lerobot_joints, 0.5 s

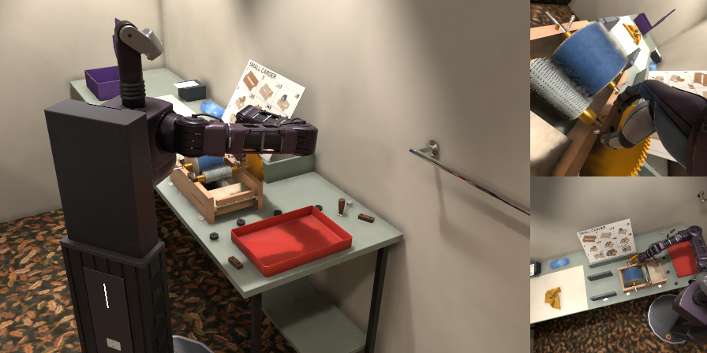R joints 77 55 -87 119 62 -53 16, 476 -110 151, 12 -10 -99, 61 79 0, 47, tips 12 8 104, 20 67 105, 6 68 105, -8 35 48, -18 34 43. Torso joints 682. Base. Camera -1073 -824 963, 82 33 -47, 37 -93 1
{"j1.pos": 77.2, "j2.pos": 54.7, "j3.pos": -87.3, "j4.pos": 119.1, "j5.pos": 61.6, "j6.pos": -53.1, "j7.pos": 15.9, "grip.pos": 58, "thumb_x.pos": 12.2, "thumb_y.pos": 8.2, "thumb_z.pos": 104.5, "index_x.pos": 20.2, "index_y.pos": 67.3, "index_z.pos": 105.2, "middle_x.pos": 5.5, "middle_y.pos": 67.5, "middle_z.pos": 104.8, "ring_x.pos": -8.4, "ring_y.pos": 34.9, "ring_z.pos": 47.7, "little_x.pos": -18.2, "little_y.pos": 34.5, "little_z.pos": 43.5, "t1.pos": 681.7, "forward.pos": 0.0, "left.pos": 0.0, "turn_left.pos": 0.0}

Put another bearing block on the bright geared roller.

{"j1.pos": 76.3, "j2.pos": 55.5, "j3.pos": -87.3, "j4.pos": 119.5, "j5.pos": 59.9, "j6.pos": -51.1, "j7.pos": 14.7, "grip.pos": 39, "thumb_x.pos": 15.2, "thumb_y.pos": 32.2, "thumb_z.pos": 100.5, "index_x.pos": 19.0, "index_y.pos": 53.9, "index_z.pos": 103.2, "middle_x.pos": 5.2, "middle_y.pos": 56.0, "middle_z.pos": 102.0, "ring_x.pos": -8.4, "ring_y.pos": 35.9, "ring_z.pos": 46.7, "little_x.pos": -18.2, "little_y.pos": 35.5, "little_z.pos": 42.5, "t1.pos": 681.7, "forward.pos": 0.1, "left.pos": 0.0, "turn_left.pos": 0.0}
